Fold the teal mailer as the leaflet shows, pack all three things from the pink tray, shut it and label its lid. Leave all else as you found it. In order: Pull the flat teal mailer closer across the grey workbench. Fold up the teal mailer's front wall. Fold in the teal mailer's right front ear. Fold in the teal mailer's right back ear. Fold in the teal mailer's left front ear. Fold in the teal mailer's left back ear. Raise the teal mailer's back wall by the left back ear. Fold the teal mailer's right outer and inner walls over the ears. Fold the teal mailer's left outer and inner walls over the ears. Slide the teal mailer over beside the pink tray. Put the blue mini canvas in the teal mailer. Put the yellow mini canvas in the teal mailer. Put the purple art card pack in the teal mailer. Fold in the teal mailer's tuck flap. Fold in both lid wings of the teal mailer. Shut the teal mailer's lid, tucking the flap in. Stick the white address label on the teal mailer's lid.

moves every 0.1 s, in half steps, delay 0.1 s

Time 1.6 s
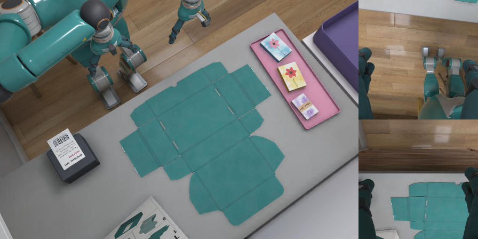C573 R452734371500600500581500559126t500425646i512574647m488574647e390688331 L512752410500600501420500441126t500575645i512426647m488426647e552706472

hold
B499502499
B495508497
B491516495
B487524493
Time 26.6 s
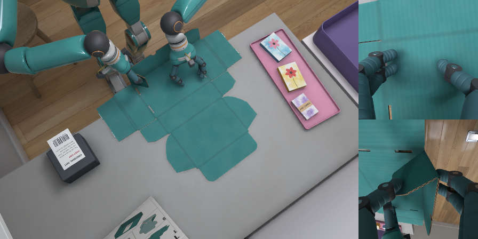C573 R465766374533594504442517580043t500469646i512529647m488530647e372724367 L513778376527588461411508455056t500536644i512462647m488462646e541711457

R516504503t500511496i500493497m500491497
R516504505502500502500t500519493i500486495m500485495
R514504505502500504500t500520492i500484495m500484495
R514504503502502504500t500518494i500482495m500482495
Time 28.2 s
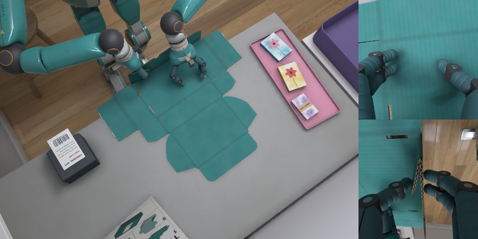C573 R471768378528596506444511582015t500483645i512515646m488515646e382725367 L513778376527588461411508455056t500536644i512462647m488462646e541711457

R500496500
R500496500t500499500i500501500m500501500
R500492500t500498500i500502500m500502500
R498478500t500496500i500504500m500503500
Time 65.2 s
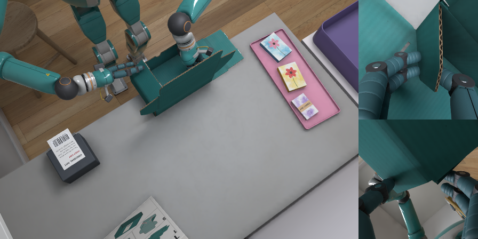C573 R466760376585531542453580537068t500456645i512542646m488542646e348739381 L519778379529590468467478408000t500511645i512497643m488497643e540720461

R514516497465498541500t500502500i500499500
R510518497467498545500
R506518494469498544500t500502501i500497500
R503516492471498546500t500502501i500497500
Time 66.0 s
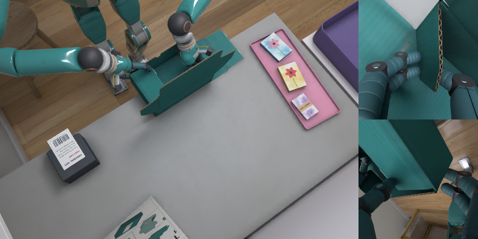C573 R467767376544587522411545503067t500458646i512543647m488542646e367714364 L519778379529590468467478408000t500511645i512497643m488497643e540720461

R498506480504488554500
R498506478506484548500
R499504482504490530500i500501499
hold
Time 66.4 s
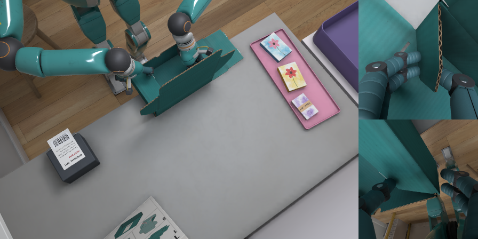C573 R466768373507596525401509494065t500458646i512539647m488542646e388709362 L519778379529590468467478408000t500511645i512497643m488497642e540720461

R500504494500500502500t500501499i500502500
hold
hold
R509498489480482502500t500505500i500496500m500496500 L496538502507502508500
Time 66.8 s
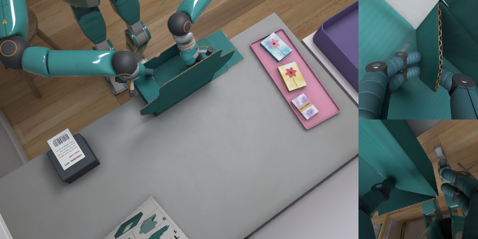C573 R466768372502596526400504492067t500457645i512541647m488542646e391708362 L519778379529590468467478408000t500511645i512497643m488497642e540720461

R517494481462462501500i500495500m500495500 L496538502507502512500
R522494474460456495500t500505500i500495500m500495500 L498540502507502514500
R520500470465456489500t500505500i500495500m500495500 L498540502509504513500
R516504469469458486500t500505500i500495500m500495500 L498540502509504513500
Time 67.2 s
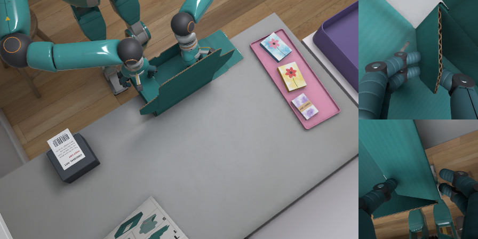C573 R469767369500600505405501469059t500461645i512537647m488538646e395704362 L519778378524592469467478408000t500511645i512496643m488497643e541720462

R518504469469462484500t500505500i500495500m500495500 L498538502509502513500
R522504466473476484500t500505500i500495500m500495500 L498538502509502513500
R523504462477492486500t500505500i500495500m500495500 L498538502509504513500
R523506460479500486500t500505500i500495500m500495500
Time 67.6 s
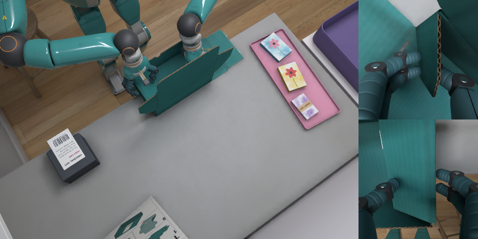C573 R473767362513598483417501444050t500465645i512532647m488532646e392703362 L519779378516595472467478408000t500511645i512496643m488498642e541719462

R523506462481502485500t500505500i500495500m500495500
R519510464481502487500t500499500i500495500m500495500
R514512469481500489500t500504499i500496499m500497499
R506516471478500498500t500506499
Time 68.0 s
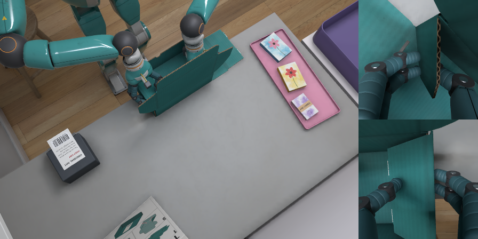C573 R478767354523592469417502444042t500468645i512527647m488527647e391704362 L520779378513595473467478408000t500511645i512496643m488498642e541719462

R500516472472502504500t500508499m500498500
R498512476468500504500t500506499i500498499m500498500
R495510480464498505500
R493508484470498502500
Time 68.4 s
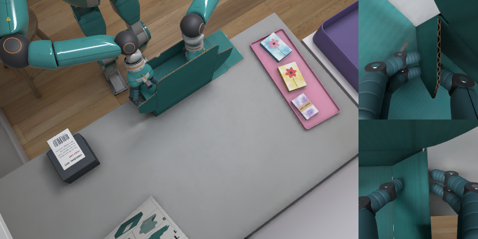C573 R478768349524584451418491444037t500470645i512525646m488525646e393705362 L520779378513595473467478408000t500511645i512496643m488498642e541719462

R495504488486500501500i500499500
R497504492
hold
R502502496500500500500t500505499i500498500m500498499 L502502496500500500500
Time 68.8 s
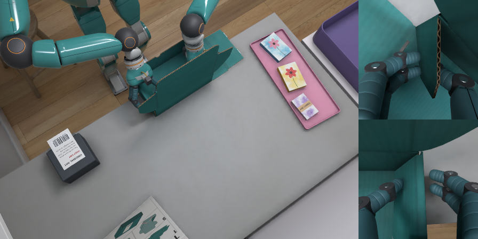C573 R478768347524577441418483445036t500470645i512523645m488524646e394706362 L520779378513595473467478408000t500511645i512496643m488498642e541719462

hold
Rt500505500m500499500
Ri500499500m500499500
Ri500499500
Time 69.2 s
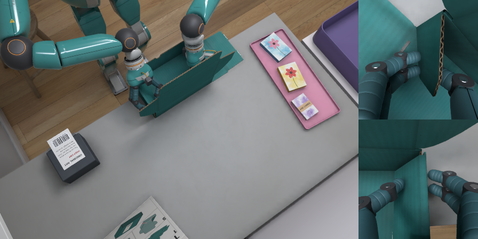C573 R478768347525576440419483444033t500472645i512522645m488523645e394706362 L520778377513595472467478408000t500511645i512496643m488497644e542719462

Rt500505499i500498500m500498500
Rt500505499
Rt500505499 Lm500516492
Rt500505499i500499500m500499500
R496508498500500502500t500505499i500499500m500499500 L500516504502500502500
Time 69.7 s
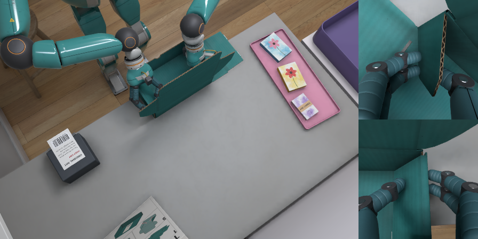C573 R478768347525576440419483444030t500473645i512520645m488521645e394706362 L520778378513595472466478408000t500511645i512497643m488497644e542719462

R492512495492500505500t500505499m500499500 L497534510506500504500
R487516491486500505500t500506499m500499500 L495546516508500503500
R491522491488500507500i500499500 L495546516m500514494
R495524492492500507500
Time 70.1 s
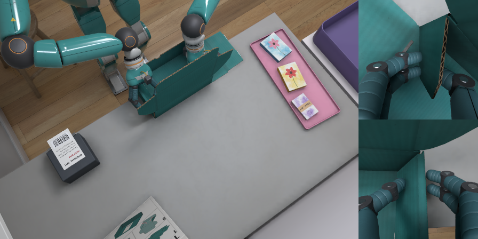C573 R477769346524572435419478445028t500474645i512519645m488520645e394706363 L520779378512595473466478408000t500512646i512498643m488499642e541719462

R495524492494500506500
R493526488494502506500
R491528487493502509500
R491528487495502508500
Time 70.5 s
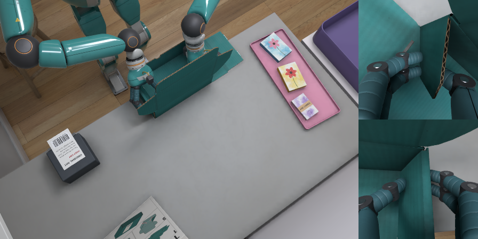C573 R478772346523570432420473446027t500475645i512518645m488520645e397708364 L520779378512595472466477409000t500512646i512499642m488499642e542719463

R493524488
R493518490498502506500
R495516490
R497516492
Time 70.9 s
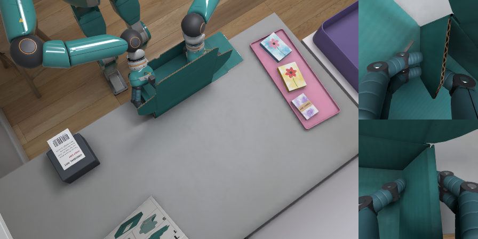C573 R479773346522569431421471446027t500475644i512518645m488520645e398710364 L520779378512595472466477409000t500512646i512499642m488499642e542720463

R498514494t500504500
R500512496t500504500i500498500m500499500
Rt500504499i500496499m500498500 L495544512510500501500
Rt500505499i500495499
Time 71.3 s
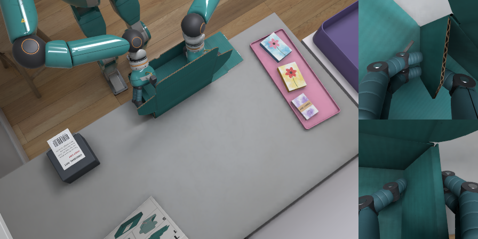C573 R479774346521568430421470446026t500476644i512521646m488519645e400710365 L520779378512595472466477409000t500512646i512499642m488499642e542720463

Ri500493498m500498500
Rt500506499m500498499
Rt500507499i500492498m500497499
Rt500507498i500492497
Rt500508498i500491497m500497499
R496510494t500509498i500490497m500496499
Rt500510498i500489497
R495510492t500511497i500489496m500496499
Ri500488496m500495499
R493510490t500512496i500487495m500495498
R493510490500502504500
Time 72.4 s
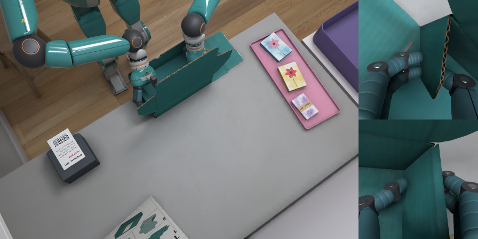C573 R479774346521568430421470446023t500477644i512520646m488516645e400710365 L520779378512595472466477409000t500512646i512499642m488499642e542720463

R493510488t500514495i500486495m500494497
hold
Rt500516495i500486495m500494498
hold
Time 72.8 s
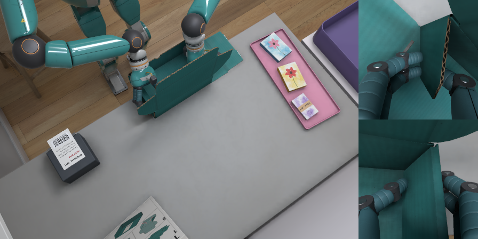C573 R479774346521569431421470446022t500478644i512519645m488515644e400710365 L520779378512595472466477409000t500512646i512499642m488499642e542720463

Rt500517494i500485494m500493497
Rt500517494i500485494m500493497
Rt500519493i500482494m500490497
R495508492500502502500t500519493i500482494
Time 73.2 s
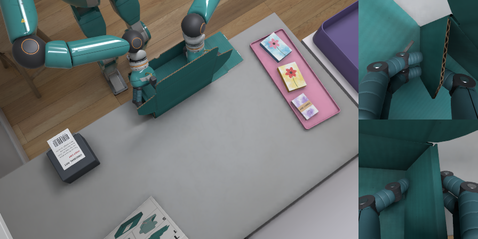C573 R479774346521569430421470447018t500480643i512517645m488513643e400710365 L520779378512595472466477409000t500512646i512499642m488499642e542720463

Rt500519492i500482493m500490497
Rt500518492i500482493m500490497
Ri500483493m500491497
Rt500515494
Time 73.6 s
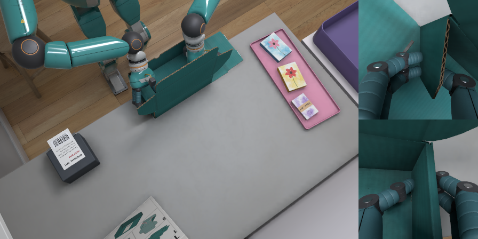C573 R478775345520569430421469447005t500487642i512512643m488507642e399711365 L520779378512595472466478409000t500512646i512499642m488499642e542719463

R504506500498498500500
R504508498494498496500t500516493i500483493m500491497
R502508498492496495500t500516493i500482493
R502510496492496495500
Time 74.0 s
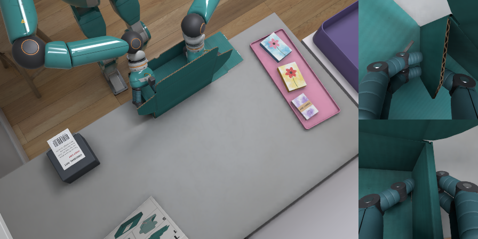C573 R478775345522566428421469448004t500488642i512512644m488507643e399711365 L520779378512595472466478409000t500512646i512499642m488499642e542719463

R504512496492496495500i500480492m500489496
R502514496492496495500
R502518496492496495500e502502500
R502522496492496495500e514488499
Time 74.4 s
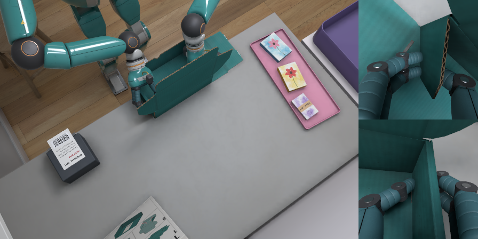C573 R478775345527559424421469448004t500488642i512512645m488507644e398713365 L520779378512595472466477409000t500512646i512499642m488499642e542719463

R502522494i500479490e514490501
R502522494e506498502
Rt500517492i500482493
hold
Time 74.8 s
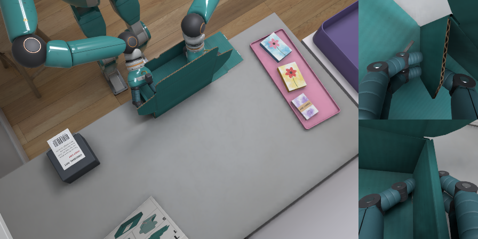C573 R478775345529556423420469448004t500489642i512513645m488508644e400710365 L520779378512595472467477409000t500512646i512499642m488499642e542719463

hold
R502524494498498500500e506504500
R500528494e512496501
R500532494498498500500e516492503
R500536494498498498500e520494504
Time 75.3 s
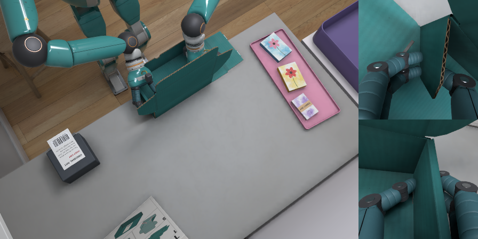C573 R478776345530556422421469448003t500490642i512514646m488508644e401708364 L520779378512595472467477409000t500513646i512499642m488499642e542720463

Re516504505
R500536494498500500500
hold
hold
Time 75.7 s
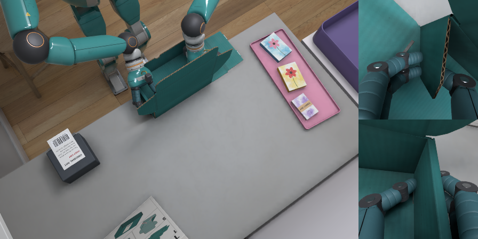C573 R479776345531555423421470447003t500491642i512514646m488509644e403704365 L520779378512595472467477409000t500513646i512499642m488500642e542720463

hold
R498534496492498499500e521506506
R498534496490498497500e535490509
R498534496488498495500e541488513
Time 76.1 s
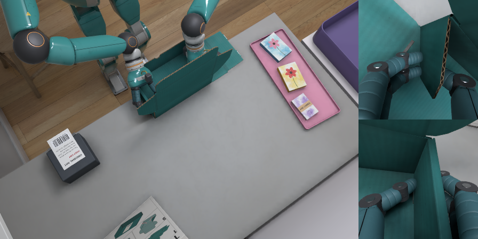C573 R479776345531555422421469447003t500491642i512514646m488509644e405703365 L520779378512595472467477409000t500513646i512499642m488500642e542720463

R496532496486498495500e541494515
R496532496488498495500e529510512
hold
hold
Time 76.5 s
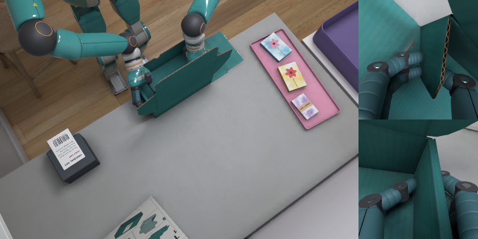C573 R479776345532553422422468446003t500491642i512514647m488509644e411695366 L520779378512595472467477409000t500513646i512499642m488500642e542720463

R498516498494500498500t500511495i500485494m500490496
R498504502500500500500t500504498i500495498m500497498
R500500502t500499500i500501500m500501500
R498496502500500500500t500498500i500502500m500502500
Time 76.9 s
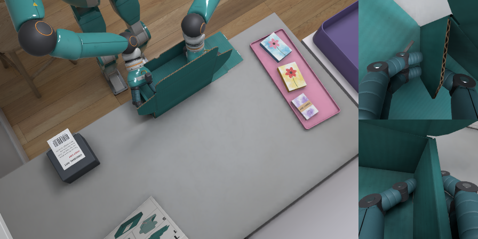C573 R479776345531555422422468446004t500490642i512515647m488509645e411694366 L520779378511595472467477409000t500512646i512499642m488499642e542720463

R493464509520504504500t500497500i500503500m500503500
R487428515543508511500t500497500i500504500m500504500
R486414521557508512500t500485502i500512500m500515501
R492420527559506514500t500473502i500518499m500522501
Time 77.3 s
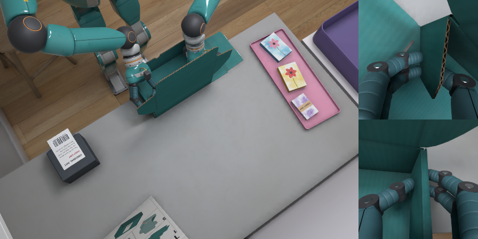C573 R477767347527567431421474445012t500486642i512518647m488512645e406684364 L520779378512595472466478409000t500512646i512499642m488499642e542719463

R519438539555500516500t500479502m500520501
R546464551552494518500t500489501i500509500
R558502552543490517500i500504500e551504514
R555538542533490512500
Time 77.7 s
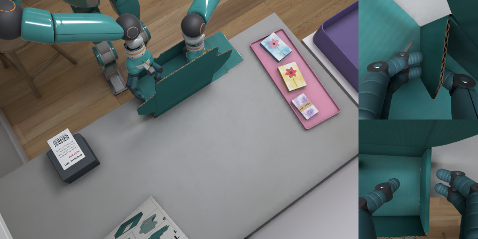C573 R479754357517591463423489438053t500464645i512535646m488533646e403672365 L520779378512595473466478408000t500512646i512499642m488499642e542719463

R538574523519494507500
R519596507
R508594499
R502580500
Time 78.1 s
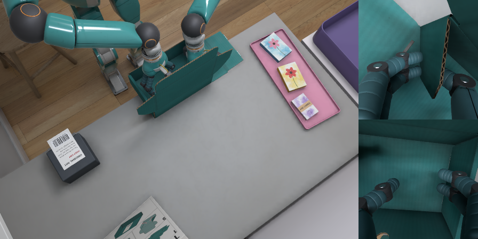C573 R488767363512597478426494433055t500463645i512536647m488535646e413681367 L520779378512595472466478409000t500512646i512499642m488499642e542719463

R500560500
R500544498
R498532496t500498501m500501501
R498532496
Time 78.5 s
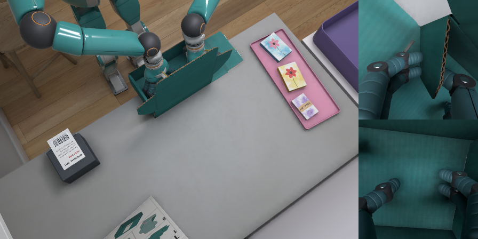C573 R488777363514597478426495433054t500465644i512536647m488536645e414688368 L520779378512595472466478409000t500513646i512499642m488499642e542719463

Rt500497502
R496532496t500496502
Rm500499502 L495542510t500479490i500508497m500509497
Rt500495502 L497534510508500501500t500493497i500503499m500503499
Rt500494502 L499524508506500502500t500501500i500499500m500499500
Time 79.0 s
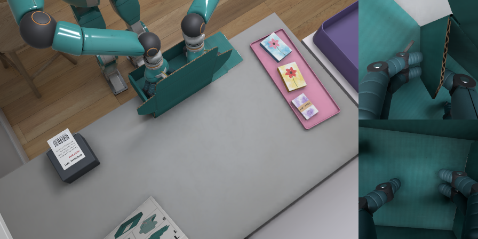C573 R488777363514597478426496433053t500466645i512536647m488537646e414688368 L520779378512595472467478408000t500513646i512499642m488500642e542719463

Rm500499502 L498516504504500500500t500502500i500497500m500498500
Rt500493502 L500500502502500500500t500502500i500496501m500496501
Rm500499502 L503462510502504498500t500503500i500495501m500495501
Rt500492502m500499503 L505422516500506494500t500510499i500484502m500480503
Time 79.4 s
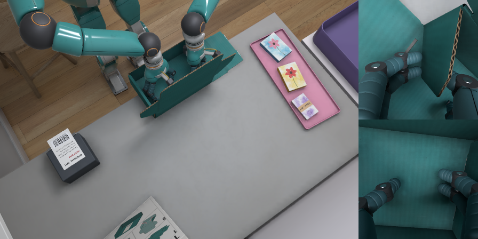C573 R488777363514597479426496433054t500465645i512536647m488536646e414688367 L519778380512596473467478408003t500517646i512497643m488497642e542720464

L499402516497510490500t500519499i500475503m500467503
L495410518497514488500t500524500i500469503m500466503
Rt500493502m500501502 L509432539492518497500t500517500i500475502m500477502
Rt500493502m500502502 L527456570483520511500
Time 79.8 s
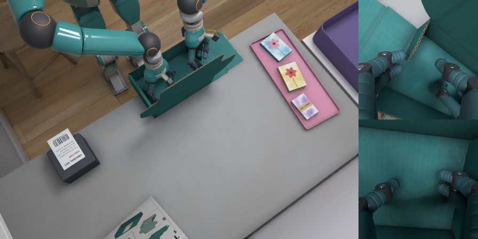C573 R488777363513597478426495433054t500464645i512536647m488534647e414688367 L519757385516593468457477413052t500537646i512470646m488466646e547709466

L533482598480506532500
L528502610480492548500i500497500
Rt500492501m500503501 L528518610480486556500
L536532602482486557500
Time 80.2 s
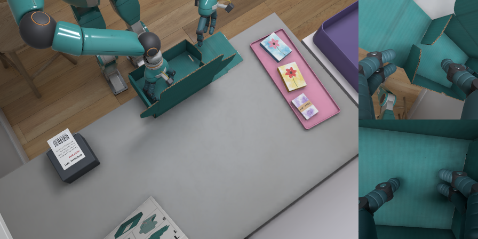C573 R488777363513597478426495433054t500464646i512536647m488535647e414688367 L524752407492588453465453419066t500542646i512460647m488460647e558708497

Rt500491501m500503501 L550554580482488555500
L565576561482488554500
L572588555484486551500
Rt500491501m500504501 L574590555484484549500
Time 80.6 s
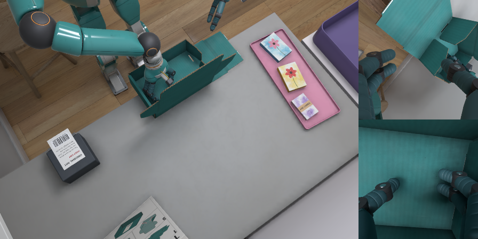C573 R488777363514597478426495433054t500464646i512536647m488535647e414688367 L535764424465572440496435424066t500542646i512460647m488459647e556707530

L570590555482486550500
Rt500490501 L564592551482488548500
L542600531487490537500
Rm500504502 L515606507492492525500
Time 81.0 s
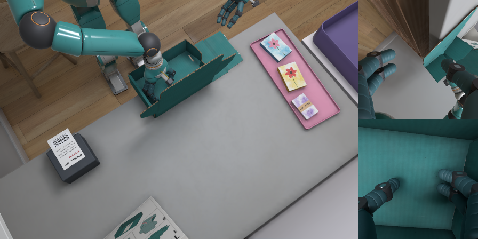C573 R488777363514597478426496433054t500464645i512536647m488535646e414688367 L549782435450547427528430435066t500542646i512460647m488459647e547726539

Rm500505502 L474592474497496512500
Rt500489501 L446568452500500504500
L451536458
L468514472
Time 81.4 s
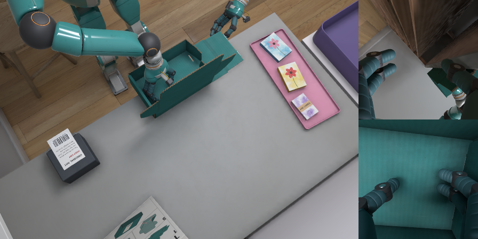C573 R488777363514597478426495433054t500464645i512536647m488535646e414688367 L542799430448540425536430438066t500542646i512460647m488459647e540742532

Rm500506502 L485506487
hold
Rm500507502 L502504498
hold
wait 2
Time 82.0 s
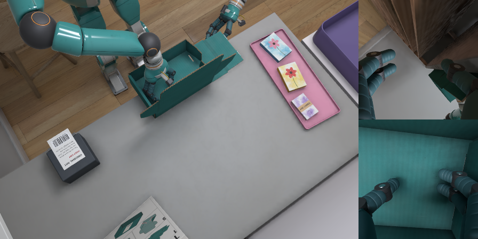C573 R488777363514597478426495433054t500464645i512536647m488535646e414688367 L539799427448541425535430437066t500542646i512460647m488459647e539744531

Rm500508502
L502504498
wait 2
Rm500509502 L510474493500502494500
Rt500490502 L515444489497506488500
L517430485497508484500
Rm500509502 L513432483499508482500
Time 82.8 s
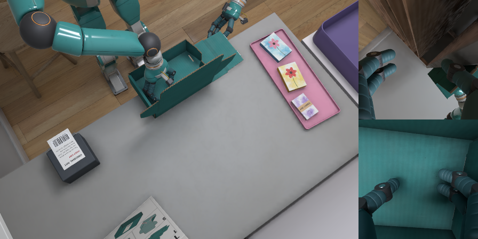C573 R488777363513597478426495433054t500464645i512536647m488535646e414688367 L541793426449543425531428438066t500542646i512460647m488459647e542740532

Rm500509502 L508436479497512480500
L504442478494518478500
L504450476494524478500
L504458474496528478500
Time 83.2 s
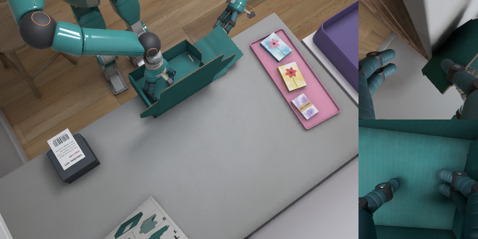C573 R488777363514597478426495433054t500465645i512536647m488536646e414688367 L542779423449548429514423438065t500542646i512460647m488459647e547731531

Rm500509502 L502466472495528480500
Rt500488501 L500468470495528480500
L497468466495528480500
L495466462494526478500
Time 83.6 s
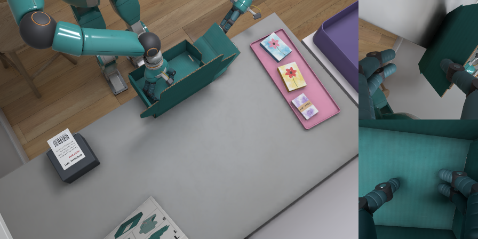C573 R488777363514597478426495433054t500465645i512536647m488536646e414688367 L542770418443554438488420441065t500541645i512460647m488459647e552726523

L491464457496520472500
L487466455496514470500
Rm500510502 L492478469497508482500
Rt500488502
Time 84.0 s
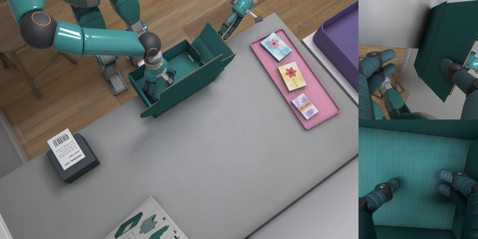C573 R488777363513597478426495433054t500464645i512536647m488536646e414688368 L540762410445563445463423448065t500541645i512460647m488459647e555722514

L502502496502500500500t500502500
hold
L502504496500500500500
Lt500502500
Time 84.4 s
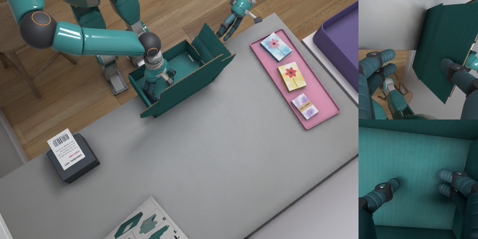C573 R488777363514597478426495433054t500465645i512536647m488536646e414688367 L540761409446565446460424449065t500541645i512460647m488459647e555721513

L500502494500500498500
L490490477501506488500
L479478457500512476500
Rm500510502 L470474448500510470500
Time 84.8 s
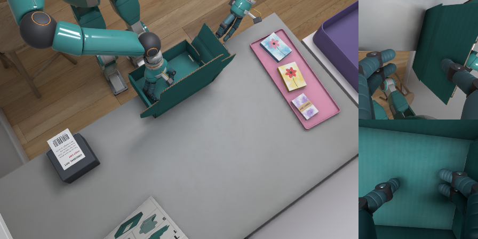C573 R488777363514597478426495433054t500465645i512536647m488536646e414688367 L539760407448567446456425450065t500542645i512460647m488459647e556720511

L464478451500508468500
Rm500511502 L462484453499508466500
L462490455501508466500
L463496461504504468500
